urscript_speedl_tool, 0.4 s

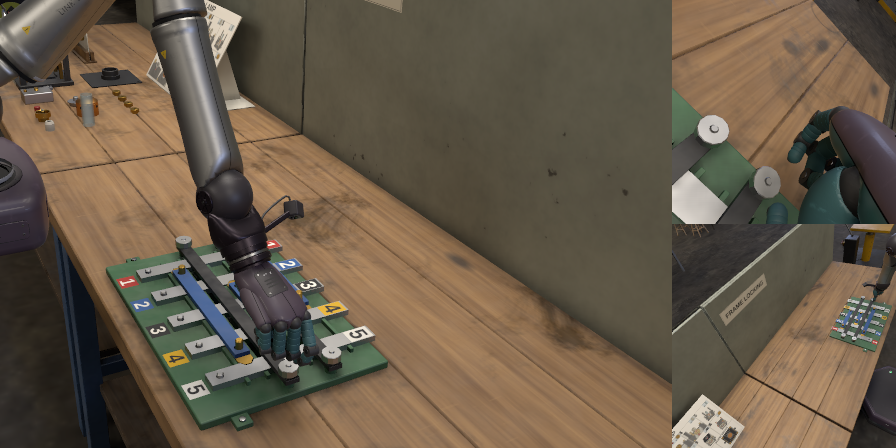R -42 639 851, 0 100 0, 68 0 -73, 23, tips 16 20 107, 16 73 108, 6 43 74, -10 41 66, -21 39 59. Base. Camera 702, 2 45 89, 100 -5 0

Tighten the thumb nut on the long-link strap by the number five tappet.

speedl(in_tool([0.007, 0.013, 0.055, 0.00, 0.00, 0.00]), a=5)
rq_move(194)
set_thumb([0.000, 0.000, 0.000])
set_index([0.000, 0.000, 0.000])
set_middle([0.000, 0.000, 0.000])
set_ring([0.000, 0.000, 0.000])
set_little([0.000, 0.000, 0.000])
set_base([0.000, 0.000, 0.000])
